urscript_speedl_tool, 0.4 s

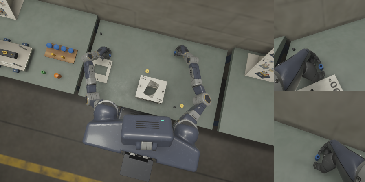R 339 1261 477, -41 91 10, 25 0 97, 19, tips 15 23 124, 15 71 125, 6 44 74, -10 40 66, -22 39 60. L -227 1260 450, 41 91 -10, -25 0 -97, 19, tips 15 -23 124, 15 -70 125, 6 -44 74, -10 -40 67, -21 -39 60. Base. Camera 1278, 0 99 11, 100 0 0

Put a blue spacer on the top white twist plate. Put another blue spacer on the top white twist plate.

speedl(in_tool([0.001, -0.001, 0.002, 0.00, 0.00, 0.00]), a=5) # right
rq_move(218) # right
set_thumb([0.000, 0.012, 0.000]) # right
set_index([0.000, -0.012, 0.000]) # right
set_middle([0.000, 0.000, 0.000]) # right
set_ring([0.000, 0.000, 0.000]) # right
set_little([0.000, 0.000, 0.000]) # right
speedl(in_tool([0.000, 0.000, 0.003, 0.00, 0.00, 0.00]), a=5) # left
rq_move(220) # left
set_thumb([-0.001, -0.015, 0.001]) # left
set_index([0.000, 0.011, 0.000]) # left
set_middle([0.000, 0.000, 0.000]) # left
set_ring([0.000, 0.000, 0.000]) # left
set_little([0.000, 0.000, 0.000]) # left
set_base([0.000, 0.000, 0.000])
